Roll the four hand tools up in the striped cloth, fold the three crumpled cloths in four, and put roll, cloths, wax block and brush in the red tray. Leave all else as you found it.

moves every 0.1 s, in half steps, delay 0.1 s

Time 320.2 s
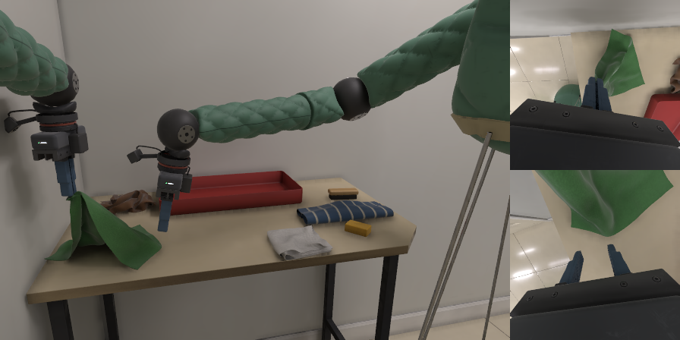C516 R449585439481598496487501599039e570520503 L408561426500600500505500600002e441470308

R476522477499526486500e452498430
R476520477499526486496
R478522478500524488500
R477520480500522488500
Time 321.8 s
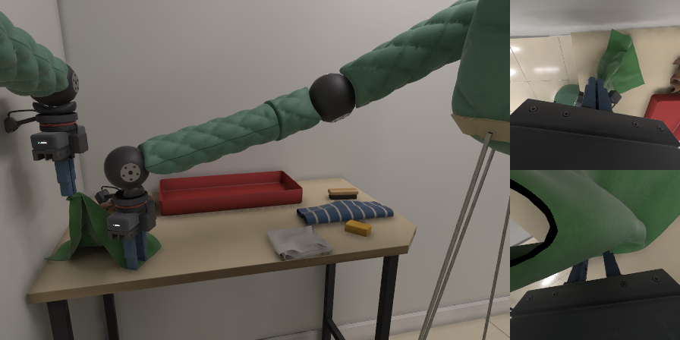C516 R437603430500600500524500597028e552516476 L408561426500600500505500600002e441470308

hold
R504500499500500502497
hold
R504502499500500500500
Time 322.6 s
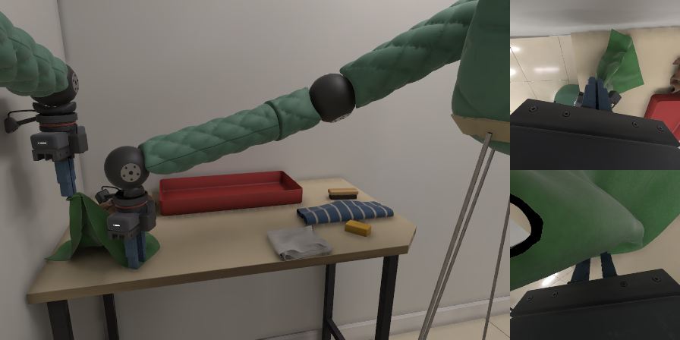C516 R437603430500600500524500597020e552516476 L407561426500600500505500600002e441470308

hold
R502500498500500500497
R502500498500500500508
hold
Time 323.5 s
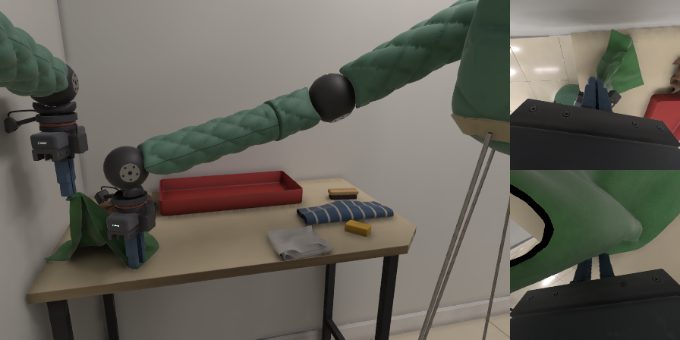C516 R437603430500600500524500597014e552516476 L407561426500600500505500600002e441470308

R504500499500500500493
R503502496500500500495
hold
hold
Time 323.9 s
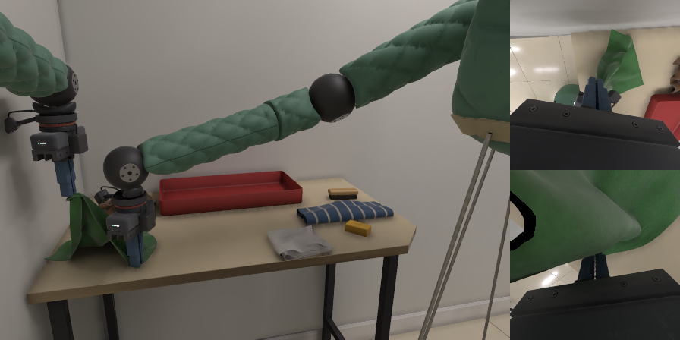C516 R437603429500600500524500597005e551516475 L407561426500600500505500600002e441470308

hold
hold
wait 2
R525494498
R545484500 L504494499
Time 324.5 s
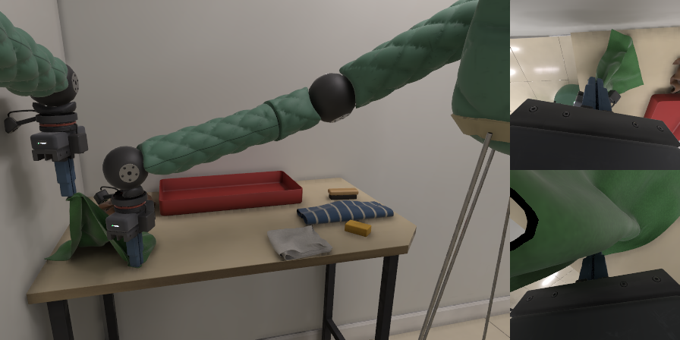C516 R437602429500600500524500597002e553517477 L407561426500600500505500600002e441470309

R544478504498498502500 L511488498
R536470500498496500500 L515482497500498500500
R539462497498494500500e506490523 L521476494
R547452496500492500500 L526470492498496500500
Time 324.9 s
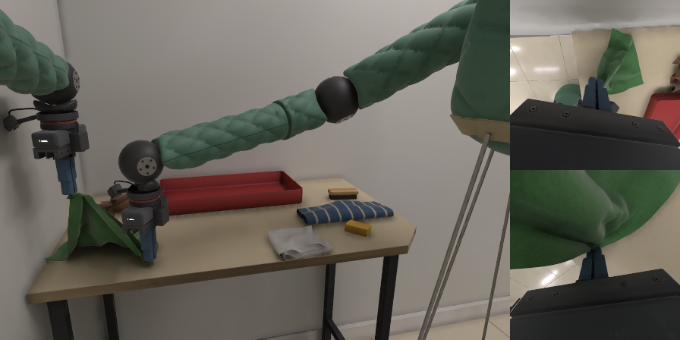C516 R446598429500600500522500598002e558517488 L409559425500600500504500600002e441469307

R551448499500490500500 L528468491498494500500
R551448499498490498500 L530470491498494500500
R551448499498492498500 L530470491
R551448497498492500500 L530470493500496500500
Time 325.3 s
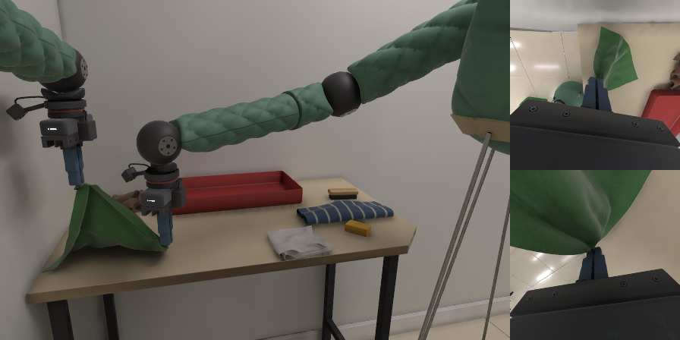C516 R456587429500600499515501599002e564515499 L415553423500600499500501600002e442467303

R549448499498490500500 L530472493500494500500
R549450499498490498500 L530474491498494500500
R549448497498490500500e509482528 L532474492498496500500
R551448499500492500500 L532474492498496500500
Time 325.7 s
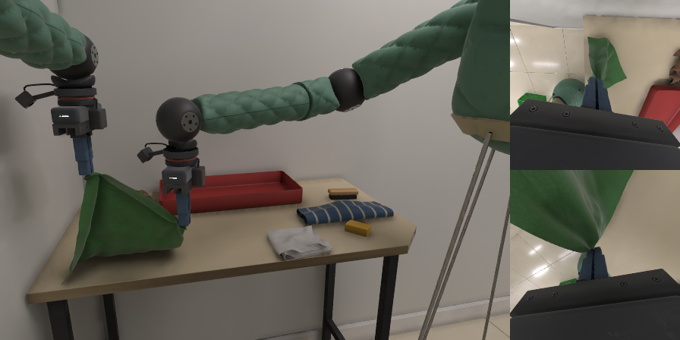C516 R467576429500600498508502600002e568512508 L421548422500600498496502600002e443465300

R551448499500492500500 L534476492498494500500
R549452497498490498500 L532478492500494500500
R547452498498490498500 L532478492500496500500
R547450498498490500500 L534478490498494500500
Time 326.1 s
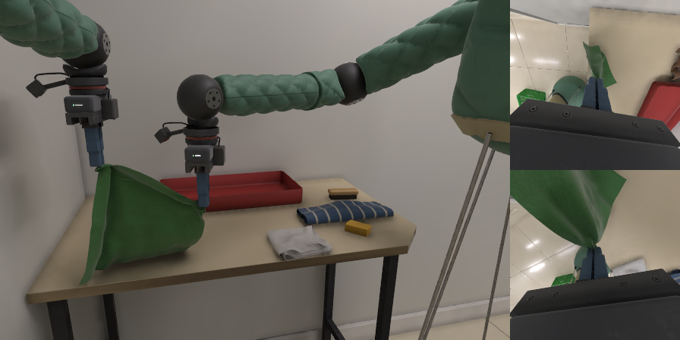C516 R477566429500600497501503600002e573509515 L428543420500600498492502600002e444464298

R547450496498492500500 L534480492498494500500
R545450498500492500500 L534480492498496500500
R545450498500490500500 L536482492498496500500e498490502
R545452498498490500500 L536482492500494500500e499496504
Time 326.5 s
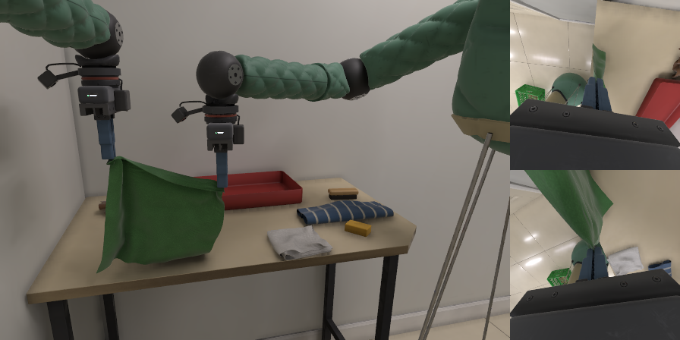C516 R487555428500600497495503600002e576505521 L435539418500600496488504599002e445462296

R545452498498490500500 L536482492500494500500
R545452496500490500500 L538484493498494498500
R545452496500492498500e503478515 L536484492498494500500
R543454498498492498500e503478515 L536484492
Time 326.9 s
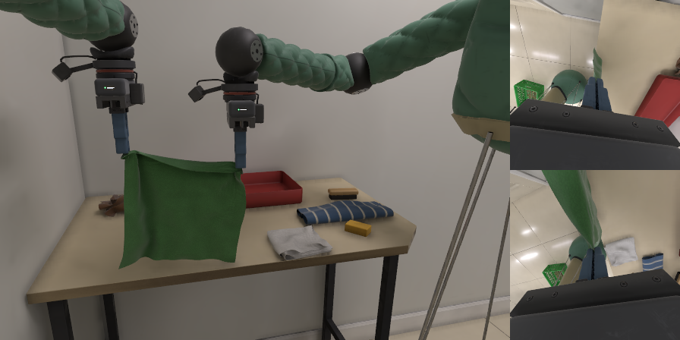C516 R496545428500600496487504599002e579501525 L442536417501600496484504599002e445461294

R543452498498490500500 L538486493500496500500
R541454497498490500500 L538486495498494500500
R533464498 L531488495498494500500
R525474498500496500500 L523490496
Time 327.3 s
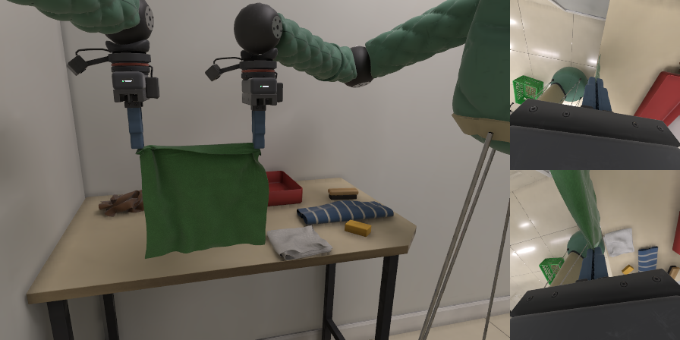C516 R505535427501600495481505598002e581497529 L450534415501600495480505598002e446461293

R513486498500496500500
hold
L504498499
hold
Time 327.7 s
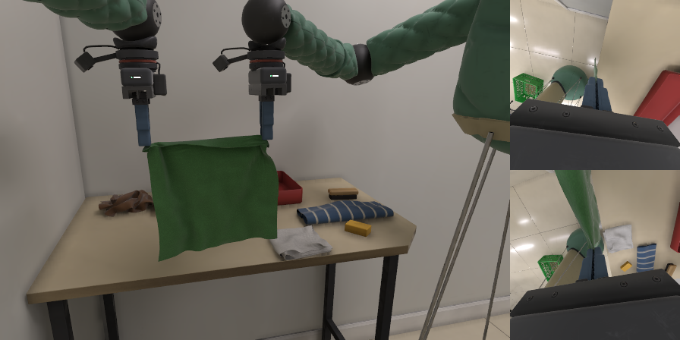C516 R507533427501600495479505598002e581497529 L451533415501600495480505598002e446460293

hold
hold
L504496501
R504496499
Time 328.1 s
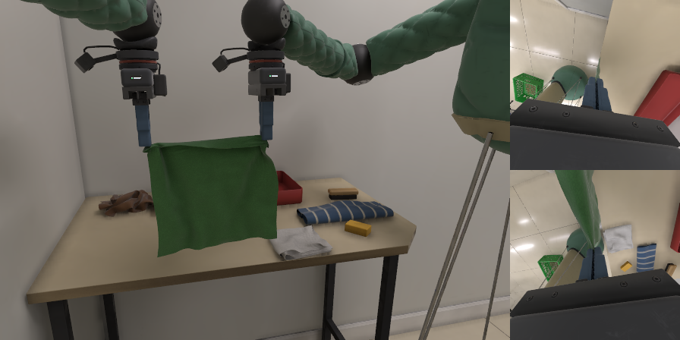C516 R507533427501600495479505598002e581497529 L452533415501600495480505598002e446460293

hold
hold
hold
hold
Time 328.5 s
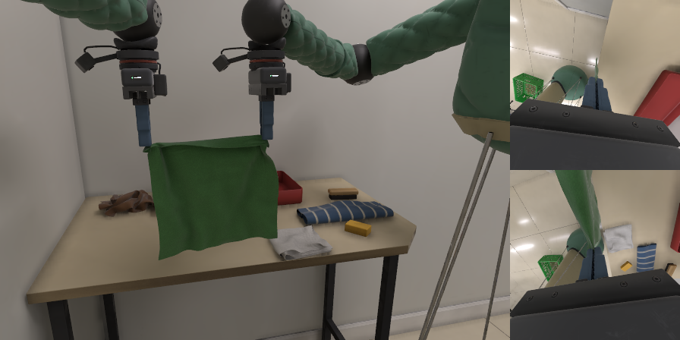C516 R507533427501600495479505598002e581497529 L452533415501600495480505598002e446460293

L504496501
hold
hold
hold
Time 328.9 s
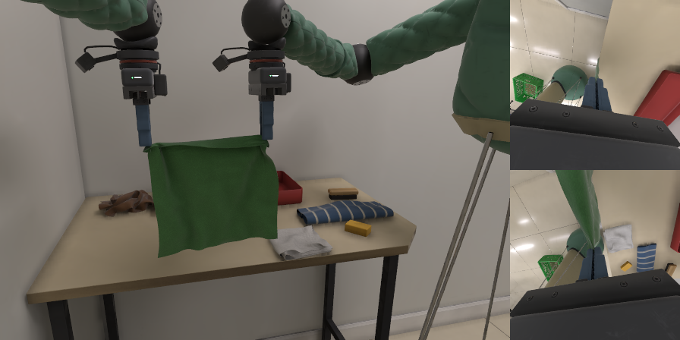C516 R507533427501600495479505598002e581497529 L452533415501600495480505598002e446461293

hold
hold
hold
hold
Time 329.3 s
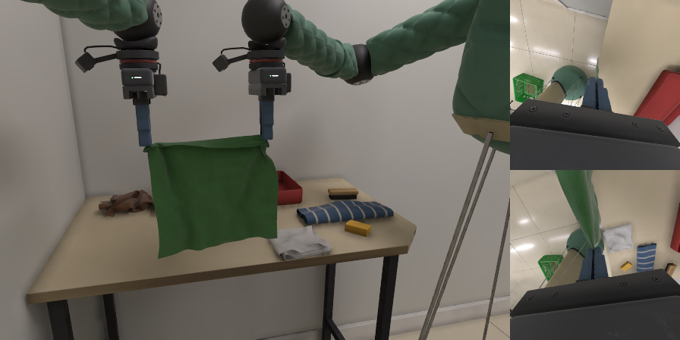C516 R507533427501600495479505598002e581497529 L452533415501600495480505598002e446461293

hold
hold
hold
hold
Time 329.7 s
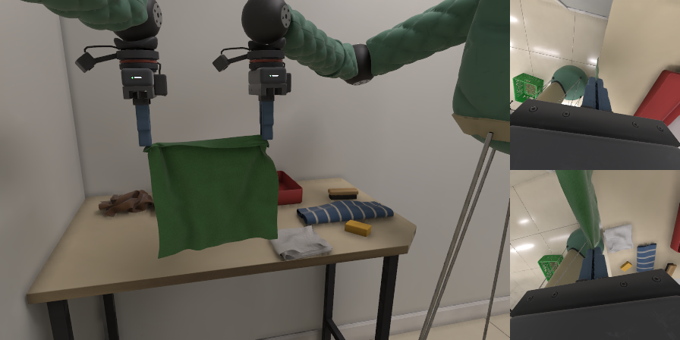C516 R507533427501600495479505598002e581497529 L452533415501600495480505598002e446461293

R504510499 L505510497
R505526495 L505524495
R508542491502500500500 L503540492502500500500
R508552489 L504552491
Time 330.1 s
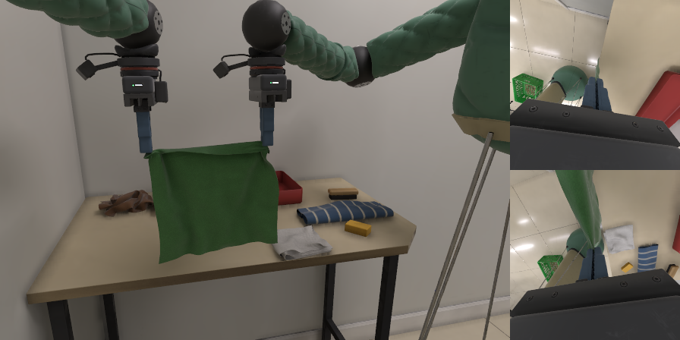C516 R507537427501600495479505598002e582498529 L452537414501600495480505598002e446461293

R508556489 L504558489
R508558489502500500500 L504558489502498500500
R508558491 L503556492e497510508
R507556495502500502500 L503554494502500502500
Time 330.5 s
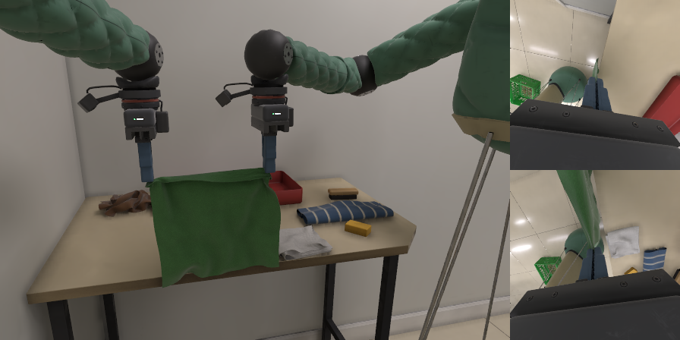C516 R509552424501600496479504598002e584506526 L452553412502600497479504598002e446464292

R504554501504500503500 L502554498504500503500
R504556501 L504556501
R504558501502500500500e502518488 L502558500504500501500
R503558505504500501500 L502556502
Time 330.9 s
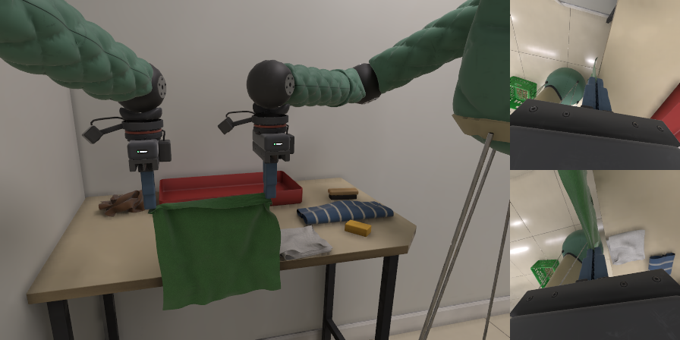C516 R509565424500600498479502598002e586511525 L452566412501600499479501598002e446467294

R500550510 L500550512
R498544520 L498544522502500502500
R496536536 L496534534
R496530544 L494528544
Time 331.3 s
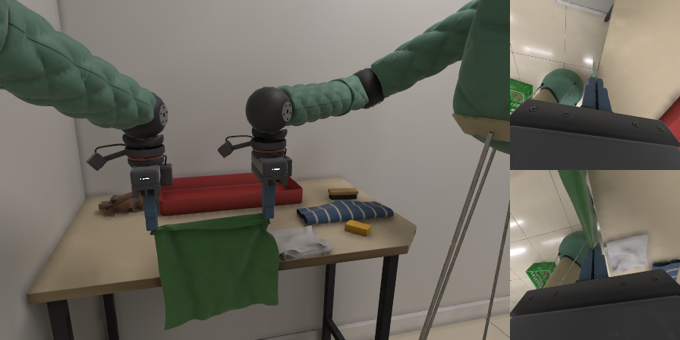C516 R508576429500600499479501598002e589514525 L451576417500600500479500598002e444473300

R495522548 L493520548
R493514548 L493514548
R493504550 L493504548
R493498550 L491498549e486516552
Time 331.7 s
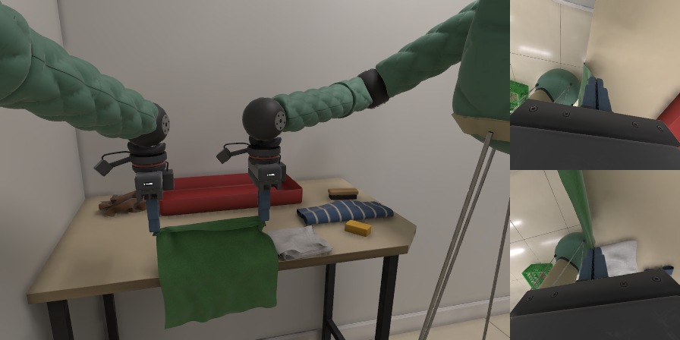C516 R506580439500600499479501598002e594513529 L449580427500600500479500598002e442478310

R491496549 L491496549
R491498549e507482516 L491496549
R493496550 L491496549
R493496548 L493494550
